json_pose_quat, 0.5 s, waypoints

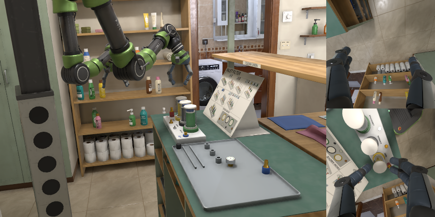R 534 32 1101, -7 3 -100, -81 58 8, 40, tips 0 -29 145, 12 29 147, -12 28 146. L 344 462 1051, 17 10 -98, -78 62 -7, 126, tips 0 75 145, 12 -74 147, -12 -74 147. Base. Camera -161 -1171 1345, 43 86 -26, 89 -46 -5
{"right": {"position": [0.534, 0.032, 1.101], "rotation": [0.025, 0.455, -0.890, -0.032], "gripper": 0.040, "thumb": [0.000, -0.029, 0.145], "index": [0.012, 0.029, 0.147], "middle": [-0.012, 0.028, 0.146]}, "left": {"position": [0.344, 0.462, 1.051], "rotation": [0.097, -0.437, 0.894, 0.008], "gripper": 0.126, "thumb": [0.000, 0.075, 0.145], "index": [0.012, -0.074, 0.147], "middle": [-0.012, -0.074, 0.147]}, "base": [0.000, 0.000, 0.000]}

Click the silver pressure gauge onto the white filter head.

{"right": {"position": [0.505, -0.170, 1.039], "rotation": [0.018, 0.346, -0.938, -0.022], "gripper": 0.041, "index": [0.012, 0.029, 0.146]}, "left": {"position": [0.344, 0.461, 1.051], "rotation": [0.097, -0.437, 0.894, 0.009]}}
